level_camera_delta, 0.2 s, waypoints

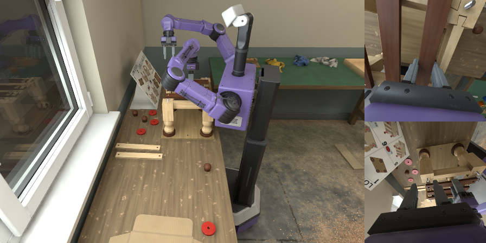R -83 556 1428, 1 90 -43, 100 0 3, 40. L 50 648 1287, 0 100 0, 1 0 100, 35. Base. Camera 897, 0 60 80, 100 0 0

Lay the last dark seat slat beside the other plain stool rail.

R501500500 L500506500501501500485 B500500500
